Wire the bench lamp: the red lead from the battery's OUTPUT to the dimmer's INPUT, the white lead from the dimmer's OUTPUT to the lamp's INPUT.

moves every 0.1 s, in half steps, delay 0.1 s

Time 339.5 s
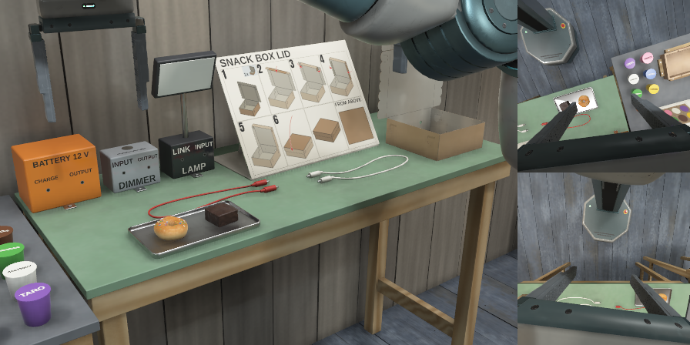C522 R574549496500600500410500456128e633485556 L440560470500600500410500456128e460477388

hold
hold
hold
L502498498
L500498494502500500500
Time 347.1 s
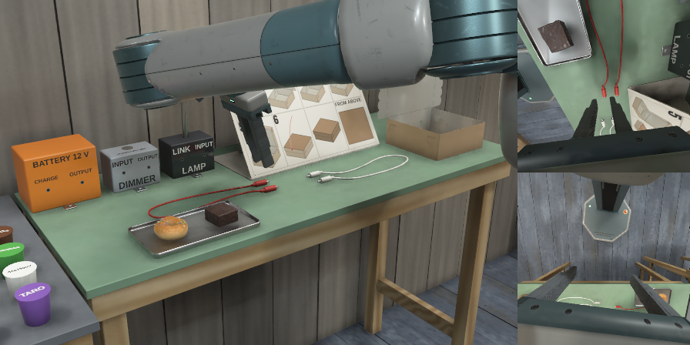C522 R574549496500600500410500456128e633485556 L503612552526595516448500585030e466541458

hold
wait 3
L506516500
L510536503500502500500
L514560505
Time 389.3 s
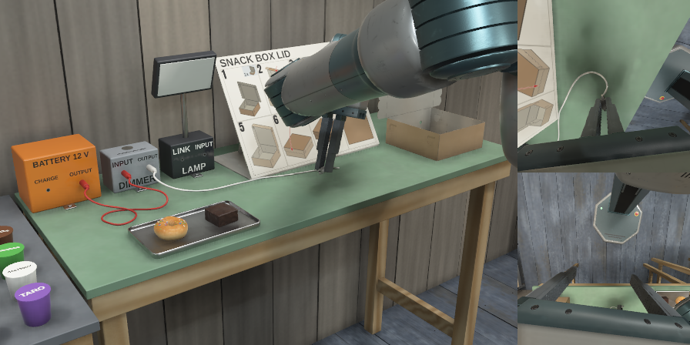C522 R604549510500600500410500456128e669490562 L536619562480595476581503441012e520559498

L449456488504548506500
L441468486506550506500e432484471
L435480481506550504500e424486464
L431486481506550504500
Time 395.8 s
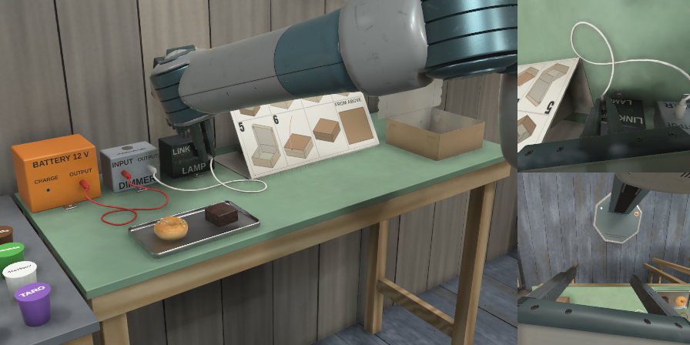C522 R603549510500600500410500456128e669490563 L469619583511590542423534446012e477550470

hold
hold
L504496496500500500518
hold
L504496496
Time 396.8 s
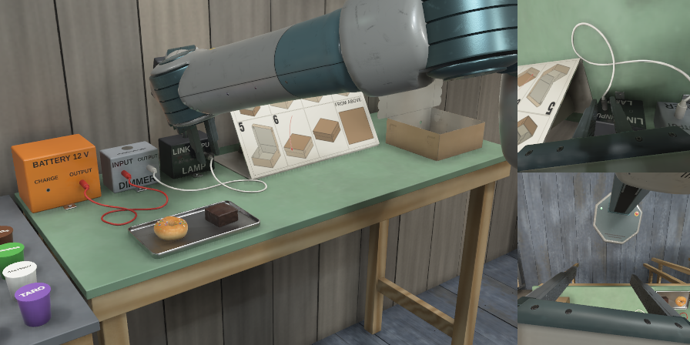C522 R603549510500600500410500456128e669490562 L470619582511590542423534446030e476550470

L496454476500500500506e477476482
L489420457500500504500
L485402439499500508514
L478392418501498516500
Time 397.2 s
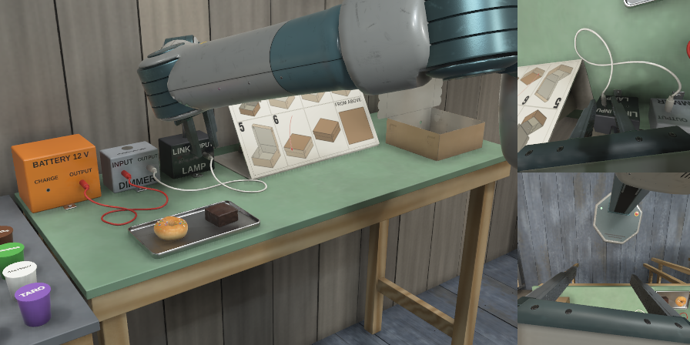C522 R603549510500600500410500456128e669490562 L469611578509590542422533446048e473547466

L469394405502496524516
L466398395502496528500
L464404395502496530511
L467414401502496530500
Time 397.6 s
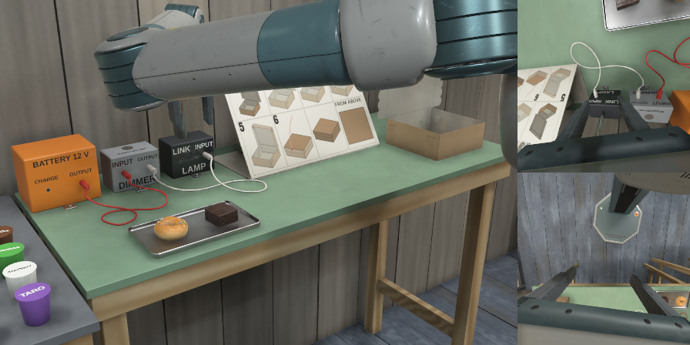C522 R603549510500600500410500456128e669490562 L463594564496590543420523445076e462539451

L472424416500496526504
L481442436500498520500
L487460455499498514500e488476471
L492476475
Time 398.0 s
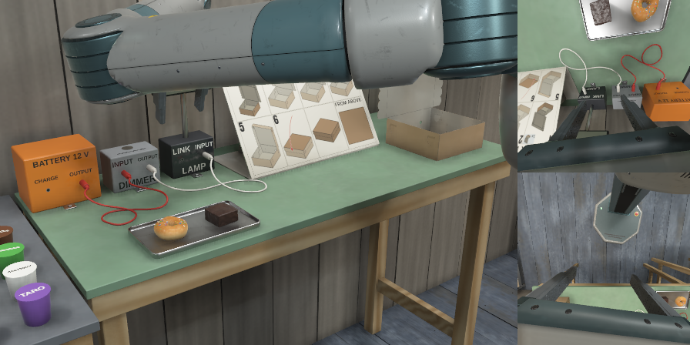C522 R603549510500600500410500456128e669490562 L459583551483588544418512444080e456533438

L499488488
hold
hold
hold
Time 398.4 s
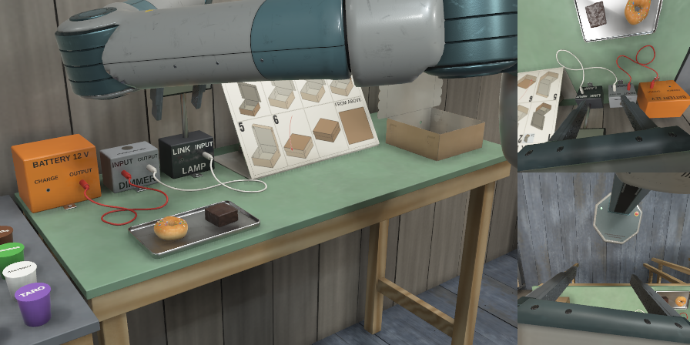C522 R603549510500600500410500456128e669490563 L458581549481588544418510443080e455531436

hold
hold
hold
hold
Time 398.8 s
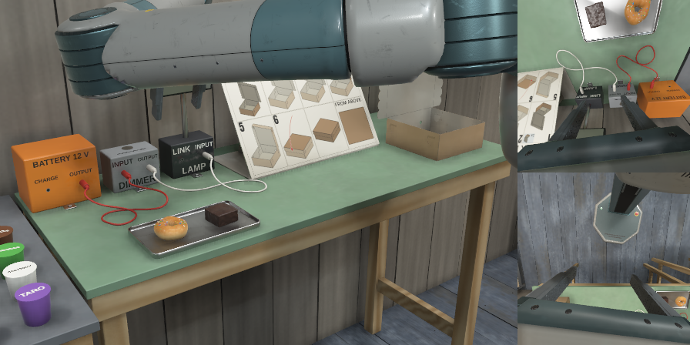C522 R603549510500600500410500456128e669490562 L458581549481588544418510443080e455531436

hold
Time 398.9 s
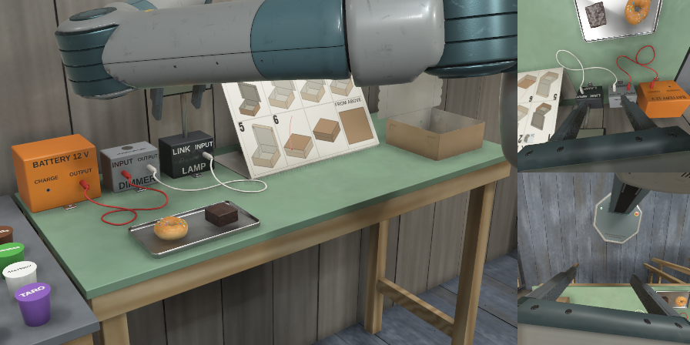C522 R603549510500600500410500456128e669490562 L458581549481588544418510443080e455531436

hold
hold
L502498498
done
